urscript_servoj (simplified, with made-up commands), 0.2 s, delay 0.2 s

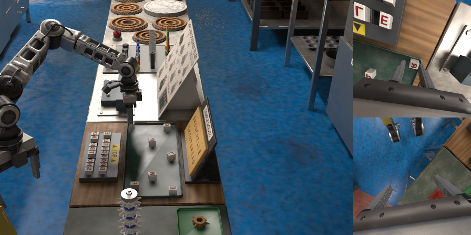R joints 112 14 -87 89 -68 98 -103, 404 -2 230, 0 0 -100, 0 100 0, 110. L joints 48 119 -75 93 109 -67 18, 187 633 53, 0 0 -100, -71 70 0, 35. Torso joints 324. Base. Camera 1329 -547 1020, -53 68 -51, 78 62 2
right: servoj([1.9620, 0.2447, -1.5259, 1.5511, -1.1914, 1.7123, -1.7993])
right: rq_move(0)
left: servoj([0.8373, 2.0755, -1.3089, 1.6149, 1.9091, -1.1745, 0.3069])
left: rq_move(175)
set_torso([0.324])
set_base([0.000, 0.000, 0.0000])

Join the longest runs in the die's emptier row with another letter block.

left: servoj([0.8464, 2.0594, -1.3289, 1.5762, 1.9091, -1.1659, 0.2150])
set_base([0.000, 0.000, 0.0004])
